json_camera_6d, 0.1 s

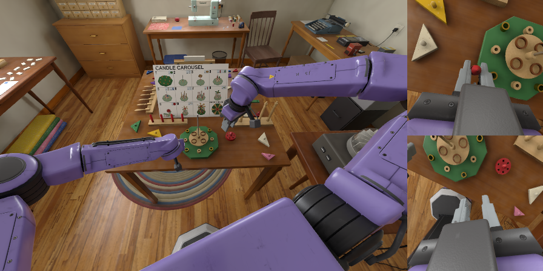R 99 -40 586, -11 49 87, 77 -51 39, 27. L -135 47 705, -8 4 100, 99 -11 8, 18. Base. Camera 1424, 0 -61 -79
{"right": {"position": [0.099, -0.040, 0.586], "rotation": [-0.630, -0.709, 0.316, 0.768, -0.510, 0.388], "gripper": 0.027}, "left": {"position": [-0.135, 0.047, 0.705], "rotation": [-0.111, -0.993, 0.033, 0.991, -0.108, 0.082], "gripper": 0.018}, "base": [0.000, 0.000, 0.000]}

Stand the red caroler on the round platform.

{"right": {"position": [0.099, -0.040, 0.586], "rotation": [-0.630, -0.710, 0.315, 0.768, -0.509, 0.389], "gripper": 0.027}, "left": {"position": [-0.064, 0.026, 0.713], "rotation": [-0.111, -0.993, 0.029, 0.991, -0.108, 0.076], "gripper": 0.010}, "base": [0.000, 0.000, 0.000]}
